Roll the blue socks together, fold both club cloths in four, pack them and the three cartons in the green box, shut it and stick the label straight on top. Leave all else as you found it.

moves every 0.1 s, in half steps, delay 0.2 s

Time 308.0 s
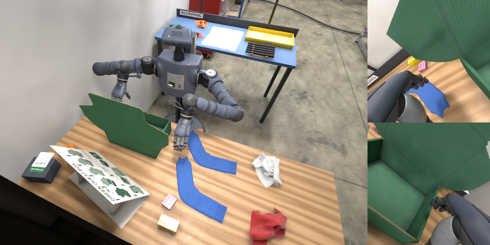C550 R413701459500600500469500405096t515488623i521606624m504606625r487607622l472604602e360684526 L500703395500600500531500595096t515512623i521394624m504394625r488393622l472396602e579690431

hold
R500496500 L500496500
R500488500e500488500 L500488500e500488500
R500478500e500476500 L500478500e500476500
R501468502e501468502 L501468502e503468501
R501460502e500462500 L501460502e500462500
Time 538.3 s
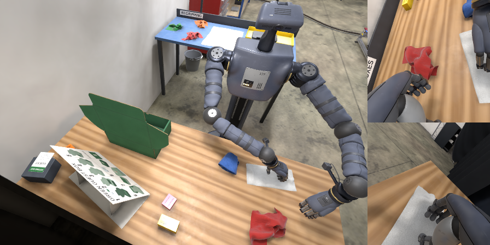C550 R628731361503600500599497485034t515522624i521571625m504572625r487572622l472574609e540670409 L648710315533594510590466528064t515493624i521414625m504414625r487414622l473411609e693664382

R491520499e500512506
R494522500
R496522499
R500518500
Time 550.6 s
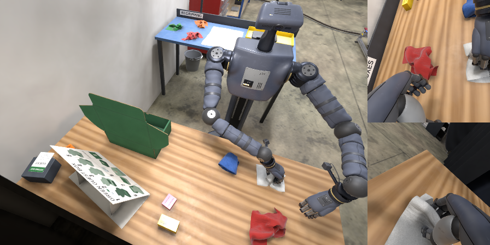C550 R627738361500600500596500471015t515537623i521575625m504560625r487564622l472566609e540674411 L648710316533594510590466528064t515493624i521414625m504414625r487414622l473411609e693664382

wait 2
R499504498t501506499i500499500m500498500
R501500497t502518494i500492499m500495499
R504498499t504529486i500486497m500491497
R502496499t504528485i500484496m501491496r500499500l500499500
Rt502521488i500488497m501490496r500498500l500498500
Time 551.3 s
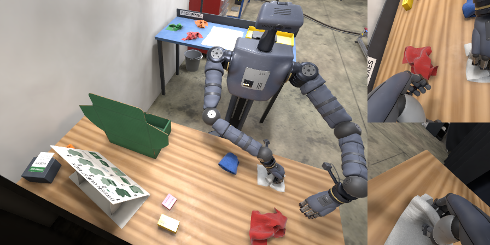C550 R627737361500600500596500471000t517549620i521569624m504558624r487564622l472566609e540674411 L648710315533594511590466528064t515493624i521414625m504414625r487414622l473411609e693664382

R500498500t501517490
Ri499488497r500498500l500498500
Rt501518489i499487496m500490496r500498500l500498500
hold
hold
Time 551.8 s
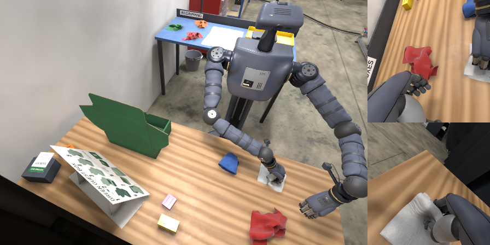C550 R628737361499600500596501471000t519553619i521568624m504556625r487561622l472563609e540673410 L648710315532594511590466528064t515493624i521414625m504414625r487414622l473411609e693664382

Rm501490496
Rl500499500
Rt501518489i500486496
Rt501519489r500499500
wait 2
Rm501490495l500499500
R500496500i499485496r500499500
R500488500
R498476501t501519489
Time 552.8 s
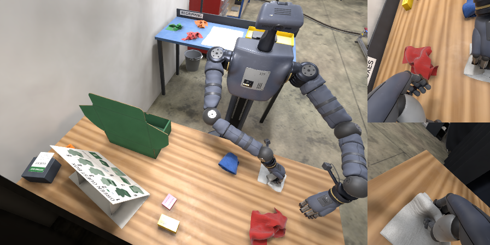C550 R628737361500600500596501471000t519554619i521568624m503556625r487559622l472561609e540673410 L648710315533594511590466528064t515493624i521414625m504414625r487414622l473411609e693664382

R496466501
R498460501m502490495
R498458501t501519488
R498460501i500484495m501489495
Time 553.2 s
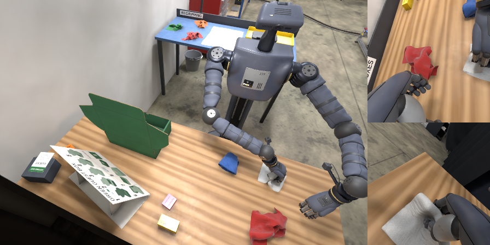C550 R627732361500600500596501471000t519554619i521569625m503555625r487558622l472560609e539671409 L648710315532594511590466528064t515493624i521414625m504414625r487414622l473411609e693664382

R498460501
R498458501
R499458503e493472490
R498458501
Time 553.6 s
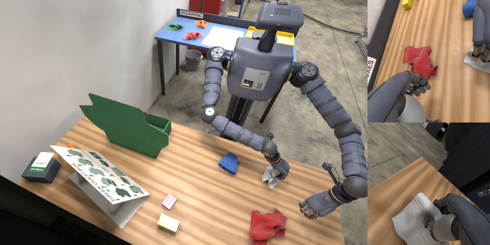C550 R627722361499600500596501471000t519554619i521569625m503555625r487558622l472560609e536666408 L648710315532594511590466528064t515493624i521414625m504414625r487414622l473411609e693664382

R496460501
R498466501
R498472501
R498482501
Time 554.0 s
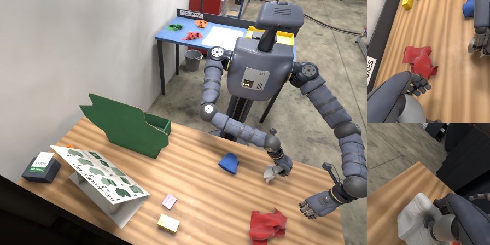C550 R626713361500600500596500471000t519554619i521569625m503554625r487558622l472560609e534661406 L648710315532594511590466528064t515493624i521414625m504414625r487414622l473411609e693664382

hold
hold
R500500500
hold
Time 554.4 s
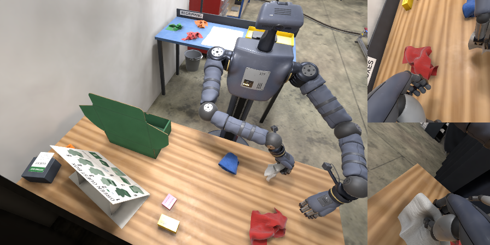C550 R626710361500600500596501471000t519554619i521569625m503554625r487558622l472560609e534660406 L648710315533594511590466528064t515493624i521414625m504414625r487414622l473411609e693664382

hold
hold
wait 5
R486498502500506500500
R468494506500512500500
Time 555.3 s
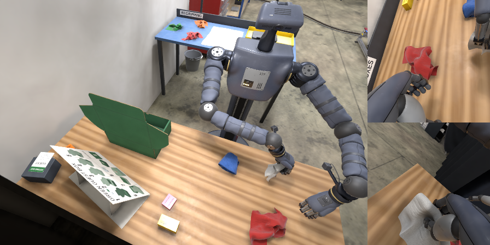C550 R626710361500600500596501471000t519554619i521569625m503554625r487558622l472560609e534660406 L648710315533594511590466528064t515493624i521414625m504414625r487414622l473411609e693664382

R448492508499518498500
R436490510499522498500
R432490511499524498500
R432490511497524499500
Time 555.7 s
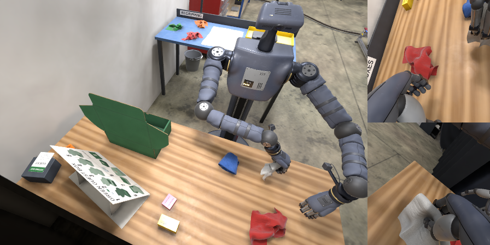C550 R618709362500600500592500461000t519554619i521569625m503554625r487558622l472560609e523660409 L648710315532594511590466528064t515493624i521414625m504414625r487414622l473411609e693664382

R432490511497524499500e432494530
R432490509499524498500e436492531
R432490509499524498500e441496534
R432490511499524498500e443498537
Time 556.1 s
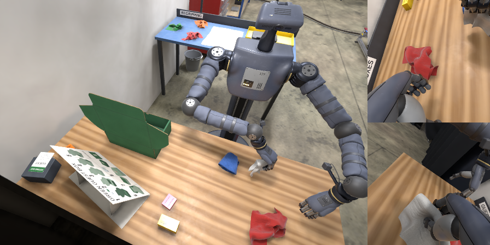C550 R603706365502600498583497444000t519554619i521569625m503554625r487558622l472560609e508659415 L648710315532594511590466528064t515493624i521414625m504414625r487414622l473411609e693664382

R432492511499524496500e446500541
R433494513497526497500
R433498515496526499500
R436500516496526499500
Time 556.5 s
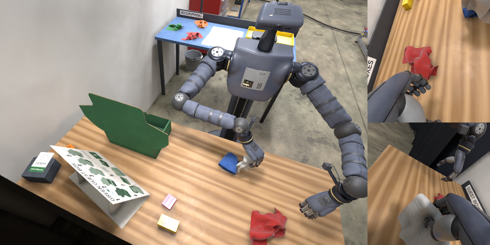C550 R587704367504600496571494429000t519554619i521569625m503554625r487558622l472560609e496659424 L648710315532594511590466528064t515493624i521414625m504414625r487414622l473411609e693664382

R436502516495526497500
R437502518495526497500
R438502518495526497500
R438504518495526497500
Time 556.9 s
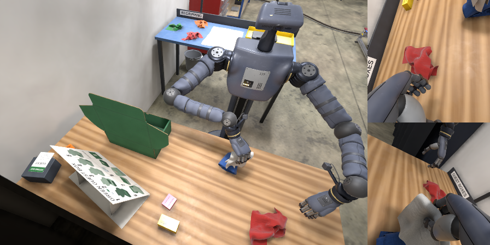C550 R573704370504600491555490417000t519554619i521569625m503554625r487558622l472560609e486661436 L648710315532594511590466528064t515493624i521414625m504414625r487414622l473411609e693664382

R438504518495526497500
R438502518493526498500e469498554
R438502518493528498500
R439504520495528497500
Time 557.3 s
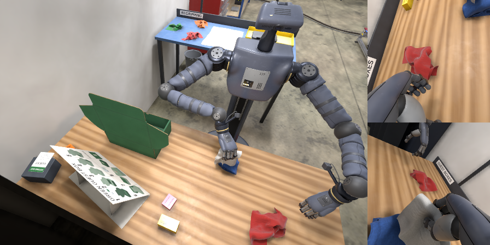C550 R559705374505599486537485408000t519555619i521569625m503554625r487558622l472560609e479662448 L648710315532594511590466528064t515493624i521414625m504414625r487414622l473411609e693664382

R439506520495526497500
R439508520493526498500
R444514520489524499500
R449520525485522500500
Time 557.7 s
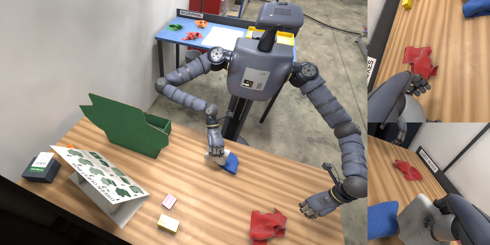C550 R545706378503598480516480403000t519555619i521569625m503554625r487558622l472560609e474662461 L648710315532594511590466528064t515493624i521414625m504414625r487414622l473411609e693664382

R452522526484522501500
R454524525484522503500e493504551
R454528525484524503500e496504545
R454528525484524501500
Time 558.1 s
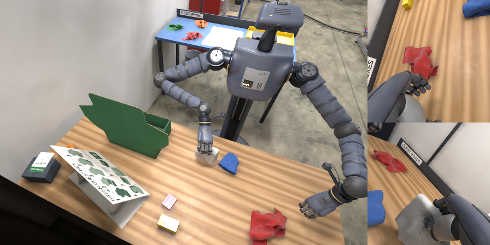C550 R534710383499595469499469405000t519555619i521569625m503554625r487558622l472560609e472664474 L648710315532594511590466528064t515493624i521414625m504414625r487414622l473411609e693664382

R456526527484522501500
R456526527484520501500
R464530531480518504500
R476532535478514505500
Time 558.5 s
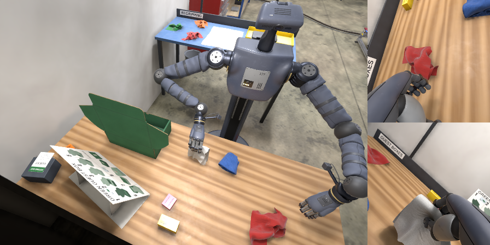C550 R523716388492591458484458411000t519555619i521569625m503554625r487558622l472560609e471665484 L648710315532594511590466528064t515493624i521414625m504414625r487414622l473411609e693664382

R490534539477510505500
R497534543475508508500
R502534546473506509500
R503534549473504509500
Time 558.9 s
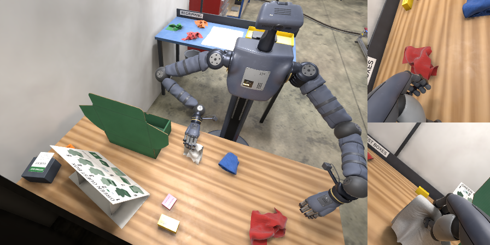C550 R518723396484582445477443421000t519555619i521569625m503554625r487558622l472560609e474669491 L648710315532594511590466528064t515493624i521414625m504414625r487414622l473411609e693664382

R508532556475502508500e516526518
R511528560475500508500e516524516
R512522549481500506500e515522514
R510514537487500504500e511516509
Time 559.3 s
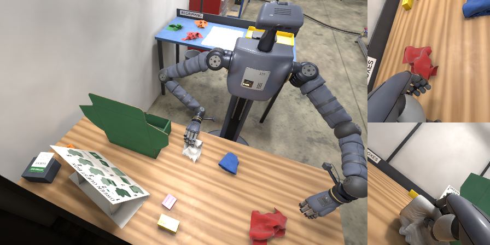C550 R519729406478570432479429433000t519555619i521569625m503554625r487558622l472560609e476674495 L648710315532594511590466528064t515493624i521414625m504414625r487414622l473411609e693664382

R504506520
hold
hold
hold
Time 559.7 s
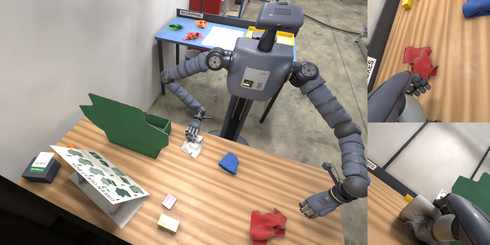C550 R521732414476562425481421441000t519555619i521569625m503554625r487558622l472560609e478677497 L648710316532594510590466528064t515493624i521414625m504414625r487414622l473411609e693664382

hold
Rt500514491i499485496m501493496r500501500
Rt498497500i499491498m501502499r500505500l500505500
Rt496477505i500498500m501512500r500510500l500509500
Rt496470506i500500501m501515501r500510500l500510500
Rt496469505i500503501m500515501r500507500l500507500
Rt498484502m500507501
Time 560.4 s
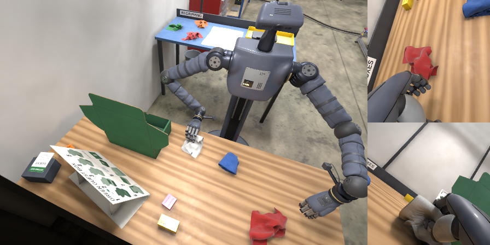C550 R521732414476562425481421441004t517544621i521566625m504560625r487565622l472567609e478677497 L648710315533594511590466528064t515493624i521414625m504414625r487414622l473411609e693664382

Rt500495500i500501500m500502500
Rt500501500
Rt500502500
hold
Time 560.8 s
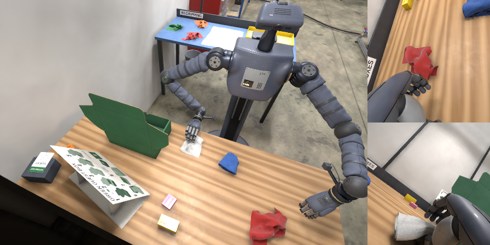C550 R521732414476562425481421441031t515523624i521569626m504570626r487570622l472571609e478677497 L648710315533594511590466528064t515493624i521414625m504414625r487414622l473411609e693664382

R501498502m500499500
hold
hold
R501498502
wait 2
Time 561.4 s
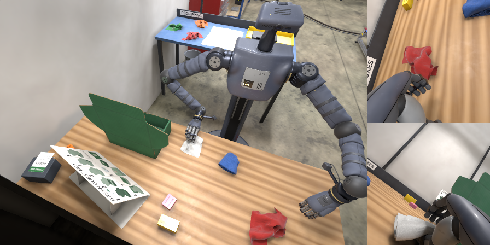C550 R521731414476562425481421441030t515524624i521569626m504569626r487570622l472571609e478677497 L648710315533594511590466528064t515493624i521414625m504414625r487414622l473411609e693664382

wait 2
R510500530
R520500563
R525500578
R526498580
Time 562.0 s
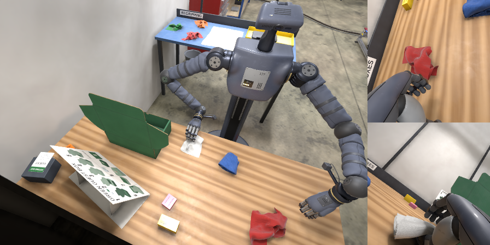C550 R522731419476562425481422441030t515524624i521569626m504569626r487570622l472571609e479676500 L647710315533594511590466528064t515493624i521414625m504414625r487414622l473411609e693664382

R522492569
R518484551502500499500
R516468529511496496500
R512452511521494493500
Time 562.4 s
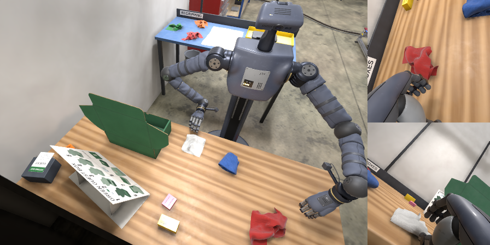C550 R528730435476562425481422441030t515524624i521569626m504569626r487570622l472571609e480675505 L648710316533594511590466528064t515493624i521414625m504414625r487414622l473411609e693664382

R511442494527492493500
R513444483527490493500
R510466486517494494500
hold
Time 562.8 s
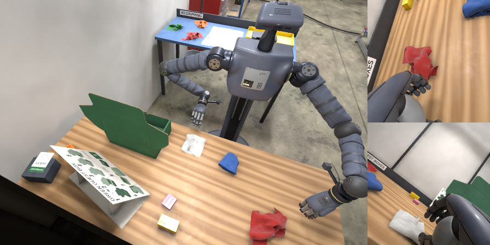C550 R531720437482575436481433428030t515524624i521569626m504569626r487570622l472571609e474663506 L648710316533594510590466528064t515493624i521414625m504414625r487414622l473411609e693664382

R500498500
hold
R499500498t500498500i500502500m500503500r500503500l500503500 Lt500495500i500504500m500504500r500504500l500502500
R500500485501496497500 L491502499499498503500t500494500i500505500m500505500r500505500l500509500
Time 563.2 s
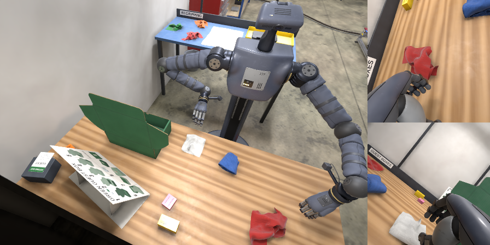C550 R532717436485578439481437424030t515524624i521569626m504569626r487570622l472571609e474662506 L648710315533594510590466528064t515493624i521414625m504414625r487414622l473411609e693664382

R500498473503494495500t500498500i500502500 L478504497497494505500t500494500i500505500m500505500
R500498456505492490500 L463508495496492508500t500495500i500505500m500505500r500505500l500503499
R501498443506490487500 L455510496496490508500t500499500i500501500m500500501r500504500l500501500
R501496439508488487500 L452510494496488508500t500495500i500503500m500501500
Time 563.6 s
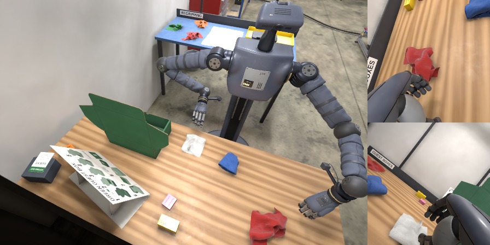C550 R532717431489579440482439423034t515522624i521571626m504572626r487573622l472574609e473660505 L644711315530595510590469531054t515488624i521419625m504419625r487418622l473420609e692665382

R501494439508486487500 L449510493495486510500t500498500m500502500
R501494439506488487500 L450510495495486510500t500496500m500502499
R503494438506488486500 L451510497497488509500t500500501m500502500
R511490442507488483500e493498473 L452510494495488510500t500496500i500502500
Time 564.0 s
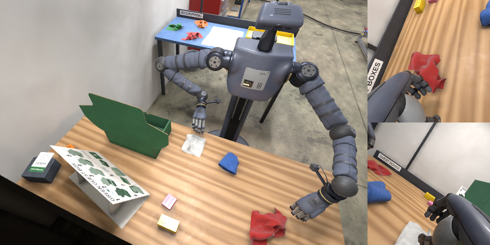C550 R533716418503583445484446418035t515522624i521572626m504572626r487573622l472574609e471658501 L633713314522597510588476541047t515484624i521422625m504421625r487422622l473420610e688668381

R518484446509490482500 L449512493495488510500t500501500i500501500
R526480450508492480500 L450512495497488509500
R530478455506494479500 L452512494494486508500t500502500
R530478457506496479500 L453516492494488508500
